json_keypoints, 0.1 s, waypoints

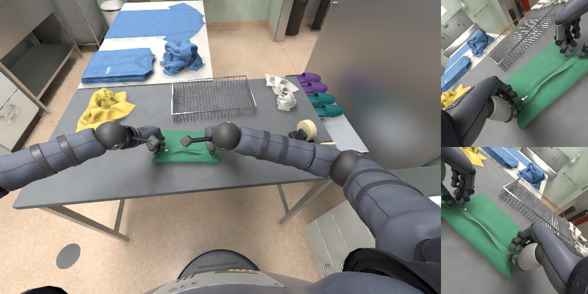R 516 -11 877, -1 8 -100, 99 10 0, 10, tips 15 36 124, 21 60 126, 4 61 125, -13 62 123, -28 62 110. L 538 177 874, -3 -8 -100, -95 31 1, 3, tips 15 -40 123, 21 -58 126, 3 -58 126, -13 -62 123, -29 -63 110. Base. Head -6 54. Camera 123 -7 1437, 58 -6 -81, -10 -99 0
{"right": {"points": [517.7, -21.5, 996.4, 501.7, -12.8, 876.9, 531.2, -9.9, 876.8], "thumb": [15.0, 35.8, 123.8], "index": [21.4, 59.5, 125.7], "middle": [3.7, 61.3, 124.8], "ring": [-12.9, 61.5, 123.1], "little": [-28.2, 61.5, 109.8]}, "left": {"points": [542.2, 187.2, 993.1, 526.9, 180.9, 873.7, 549.2, 173.8, 873.5], "thumb": [15.0, -39.8, 123.3], "index": [21.4, -58.4, 125.7], "middle": [3.2, -58.1, 125.7], "ring": [-13.0, -61.8, 123.1], "little": [-28.5, -63.1, 109.9]}, "base": [0.0, 0.0, 0.000], "head": [-0.102, 0.948]}

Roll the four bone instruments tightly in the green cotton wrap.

{"right": {"points": [517.5, -21.8, 996.8, 493.3, -14.2, 877.3, 539.2, -9.2, 877.3], "thumb": [14.9, 26.0, 124.4], "index": [20.6, 68.1, 125.9], "middle": [4.1, 66.5, 125.1], "ring": [-12.8, 66.6, 122.1], "little": [-27.9, 68.7, 109.5]}, "left": {"points": [541.8, 186.6, 993.8, 516.6, 183.6, 874.3, 559.7, 170.4, 874.1], "thumb": [14.7, -26.4, 124.1], "index": [20.6, -66.2, 125.8], "middle": [4.3, -66.7, 125.1], "ring": [-12.6, -66.8, 122.1], "little": [-27.2, -69.4, 108.7]}, "head": [-0.105, 0.947]}
